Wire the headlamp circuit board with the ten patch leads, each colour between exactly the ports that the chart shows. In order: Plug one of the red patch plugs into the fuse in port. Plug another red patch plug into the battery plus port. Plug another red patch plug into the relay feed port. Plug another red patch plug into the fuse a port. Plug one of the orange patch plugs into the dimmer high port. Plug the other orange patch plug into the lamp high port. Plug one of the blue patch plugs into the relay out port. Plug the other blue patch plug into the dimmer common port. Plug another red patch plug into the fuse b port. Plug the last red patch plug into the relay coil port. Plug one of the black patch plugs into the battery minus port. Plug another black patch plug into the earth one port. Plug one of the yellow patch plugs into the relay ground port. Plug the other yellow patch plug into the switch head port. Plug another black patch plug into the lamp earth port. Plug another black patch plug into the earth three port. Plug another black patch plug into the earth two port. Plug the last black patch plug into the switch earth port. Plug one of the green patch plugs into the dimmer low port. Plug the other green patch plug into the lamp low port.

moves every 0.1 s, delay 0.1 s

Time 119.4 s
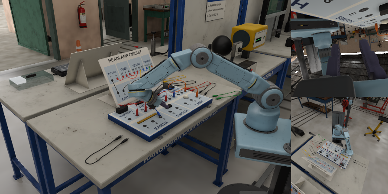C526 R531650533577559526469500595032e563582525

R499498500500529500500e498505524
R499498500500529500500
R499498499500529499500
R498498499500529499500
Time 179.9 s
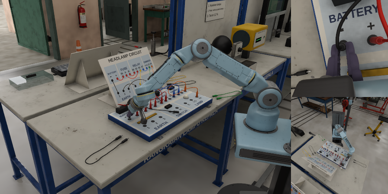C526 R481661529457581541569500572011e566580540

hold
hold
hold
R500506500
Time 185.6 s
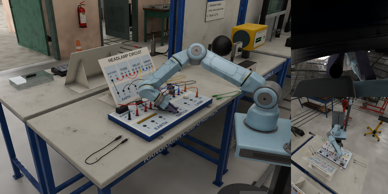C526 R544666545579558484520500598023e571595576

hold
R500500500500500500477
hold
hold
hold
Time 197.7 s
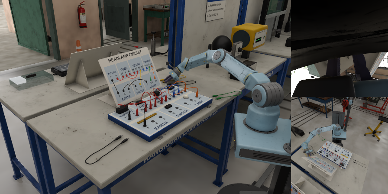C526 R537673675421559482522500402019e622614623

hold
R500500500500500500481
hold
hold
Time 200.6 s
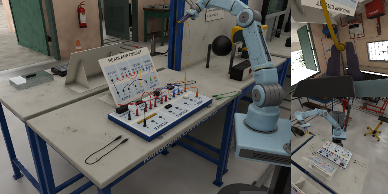C526 R557560645421559483522500402011e638551588

R520461475e514484481
R522461472
R521462470
R516463466
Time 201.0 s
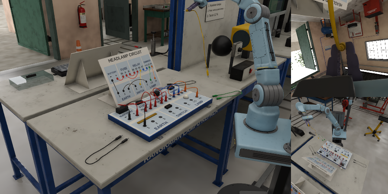C526 R566543633421559483522500402011e643544579

R511464463
R507468460
R502477457
R498485453
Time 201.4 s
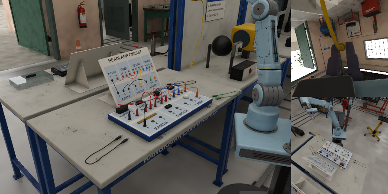C526 R570528616421559483522500402011e646537566

R492493451
R486498449
R479499447
R472499447
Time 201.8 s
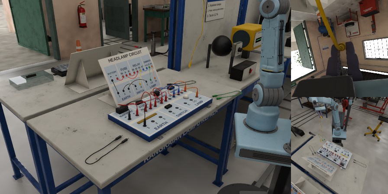C526 R565526594421559483522500402011e647531546

R464500448
R457500447
R452500446
R450500446
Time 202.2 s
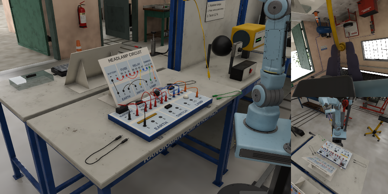C526 R549526571421559483522500402011e646530534

R451499448499499500500
R454499450e482504520
R457500454e477506522
R462499459e472507520
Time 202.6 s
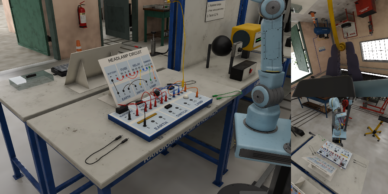C526 R528526548422560482522500403011e640531538

R466500464e469508515
R468500468
R471500471
R475501475500500500500
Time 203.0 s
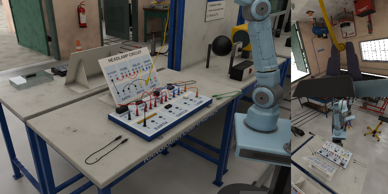C526 R513526532421559482523500403011e627535544

R481501480
R485501484
R490500489
R492500492
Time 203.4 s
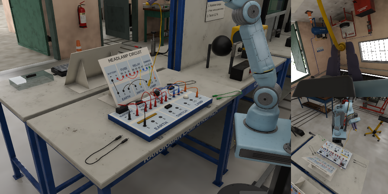C526 R506526524421559482522500403011e615538543

hold
hold
hold
R500500500
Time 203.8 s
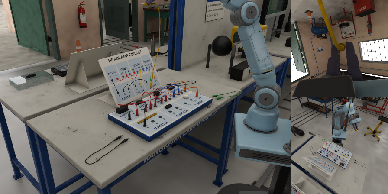C526 R504526523421559482522500403011e613539542

hold
hold
hold
hold
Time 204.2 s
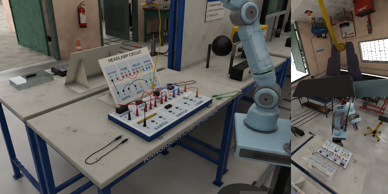C526 R504526523421559482522500403011e613539542

hold
hold
hold
hold
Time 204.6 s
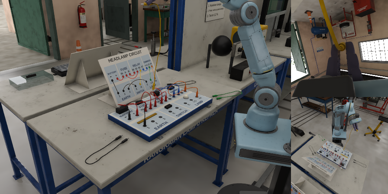C526 R504526523421559482522500403011e613539542

hold
hold
hold
hold
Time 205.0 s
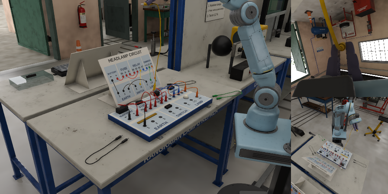C526 R504526523421559482522500403011e613539542

hold
hold
R498508499
R496517498
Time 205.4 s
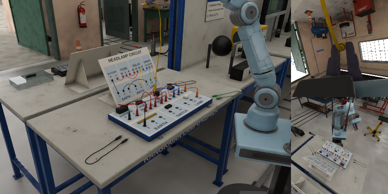C526 R504526523421559482522500403011e613539542

R495526496
R495535495
R495545493e511496505
R497552493500499499500e510497503
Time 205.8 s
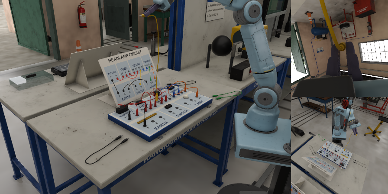C526 R502540521421559482522500403011e617538543

R503554497501495496500e508498504
R510554502502490492500
R517550510504484488500
R521545515506480485500
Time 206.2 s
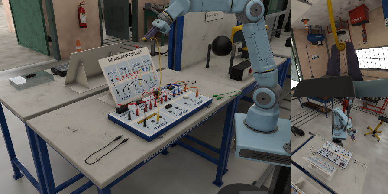C526 R504564520429566475533500406011e620537546

R524539516508478484500
R524539516509477484500
R524537517511476485500
R523535518512477486500e487511518
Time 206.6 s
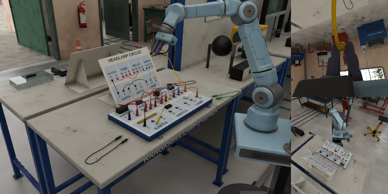C526 R514582528456583466562500422011e618540556

R521533519513477488500e487511515
R520533522515477489500e488509510
R519531527516477490500e490508508
R518530532517477491500e491507507
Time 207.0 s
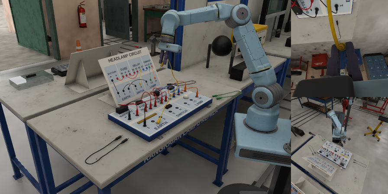C526 R523596537483595474585501448011e613544562

R516529538517478492500e494505506
R515528543518478494500e497504506
R514528546518479496500e501502507
R513527547517479498500e504501506
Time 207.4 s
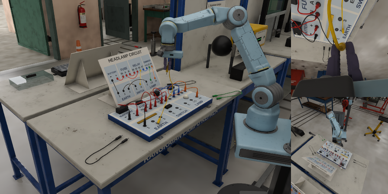C526 R530609554498600496598501479011e611547565

R512527548518479499500e507499506
R512527548518480500500e509499506
R512528548517480502500e511498507
R511530546517479504500e512499508
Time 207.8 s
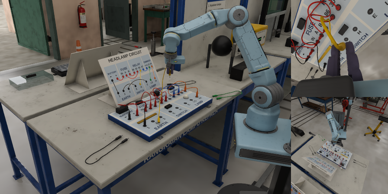C526 R536621575497598520599501511011e614547569

R508532537518479505500e508500506
R504536527518479506500e503501504
R501539515516480507500e495503503
R499540507513483507500e489507504
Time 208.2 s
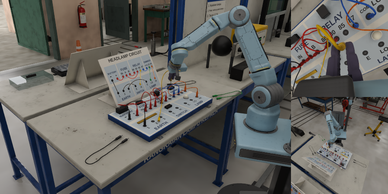C526 R539636589481589541591501542011e617547572

R498538502508488505500
R498533499504493503500
R499527500502497502500
R500520500
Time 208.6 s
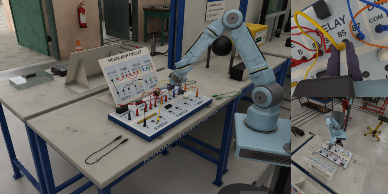C526 R538652590468583545583501556011e612551575

R500511500
hold
R500499500501500500500
hold
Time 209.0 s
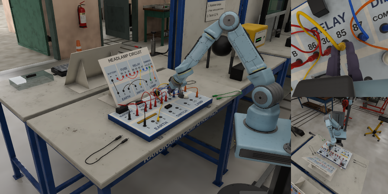C526 R538656590467583546583501556011e608554577

R500500500
hold
R501502500501500500500
R502505500
R502510500501500500500
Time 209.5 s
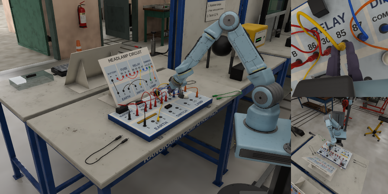C526 R538657590467582547583501556011e608554576

R501513500
R500512500
R500509500
hold
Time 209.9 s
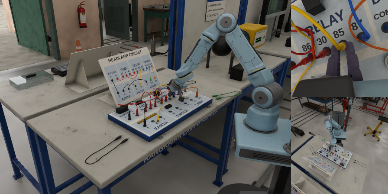C526 R539661590467582547583500556011e605557578

hold
hold
R500506500
R500509500
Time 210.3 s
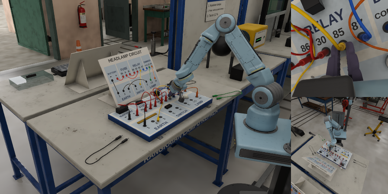C526 R539662590467582548582500557011e605557578

R500511500
R501512500
hold
hold
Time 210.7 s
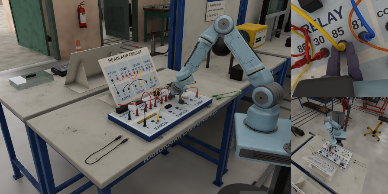C526 R539664590467581548582500557011e603559579

R500503501
R500501501
R500500501
hold
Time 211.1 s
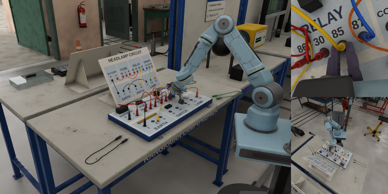C526 R539664590467582548582500557011e603559579

hold
R500500501500500500510
R500500501500500500507
hold
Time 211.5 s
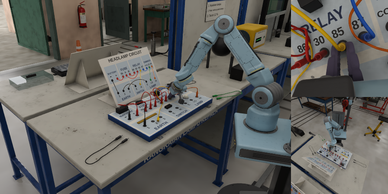C526 R539664590467582547582500557014e604559579

hold
R501499499
R500497497
R501490494
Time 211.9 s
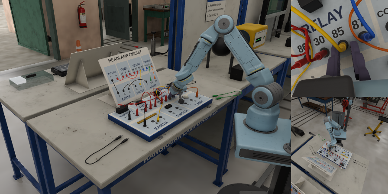C526 R539664590467582547582500557018e604559579

R502482492
R503478490497500498500
R503477489493500495500
R502479488490500493500
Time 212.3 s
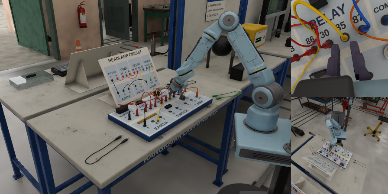C526 R540657586469584545583500556018e607554575

R500482487487501492500
R499484486486501490500
R498484485484501489500
R497484481481501488505
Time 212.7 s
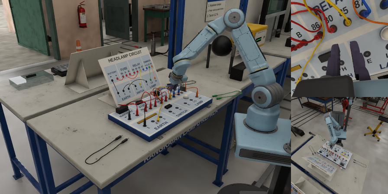C526 R540648580482594528583499555018e613551575

R496483478478502486500e497517523
R494484475475503485500
R492486474474504485500
R490488473474506485500
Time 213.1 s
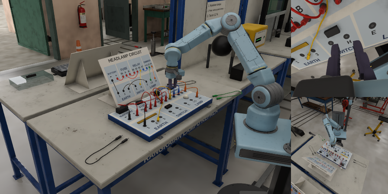C526 R538641570503600495586500551023e612557583

R488490472474507486500
R486493472474509487500
R484496470474511488500e477535518
R481501469475513490500e480537518
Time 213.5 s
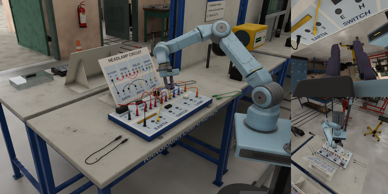C526 R533637557519588457592500540023e602568589

R478506468476517492500e483536516
R475513468478520494500e487534515
R474522470482522496500e491532515
R478530476488521498500e494528513
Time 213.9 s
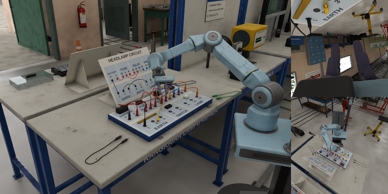C526 R523641543511567426599500515023e595583596

R483535483493519499500
R489534490496514500500
R495528495
R499519498
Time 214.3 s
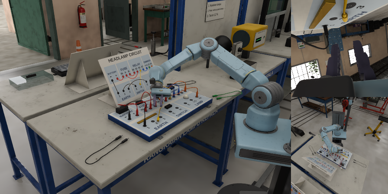C526 R516654537493559419600500492023e592593600

R500510499
hold
hold
hold
R501503492
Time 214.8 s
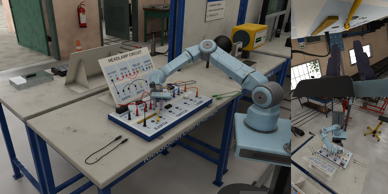C526 R516658536493559419600500491023e591596601

R501506483
R502509479500500499500
R502511482
R502513486e494509499
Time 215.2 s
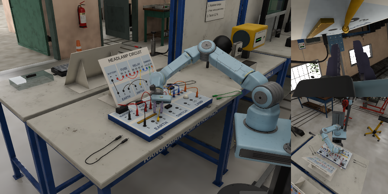C526 R517660531493559420600500491023e589596599

R501514490
R500511496
R500508499
R500505500
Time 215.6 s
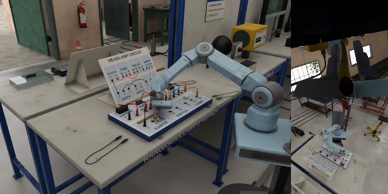C526 R517666526493559419600500491023e587600599

hold
R500501500500500500477
hold
hold
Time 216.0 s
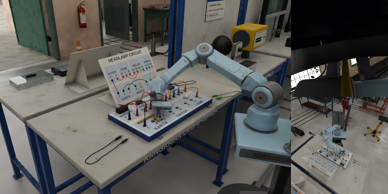C526 R517667526493559419600500491023e587601599

hold
hold
hold
hold
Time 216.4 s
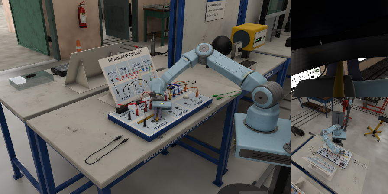C526 R517667526493559419600500491010e587601599

hold
R501487500
R501471501502499500500e507478496
R504460504510499499500e510458487
R506455507519499498500e513439473
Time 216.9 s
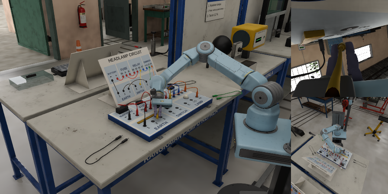C526 R517661526494560420600500492010e588596598

R509459509525498498500
R511464512529497498500
R512471515530497498500
R513476516530496498500
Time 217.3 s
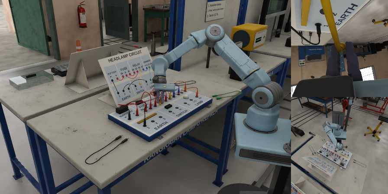C526 R521643531497584445600500494010e594569583

R515480518530495499500e513464457
R516483519530494499500e514470461
R517487522531492500500e514474463
R518491522530491501500
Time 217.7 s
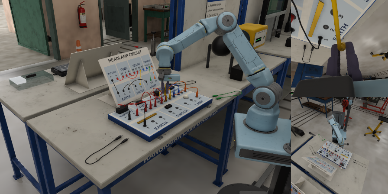C526 R527633539500599487600500501010e600552564

R519496523528489503500
R520500525527486504500
R522508526526483504500
R522517526523481505500
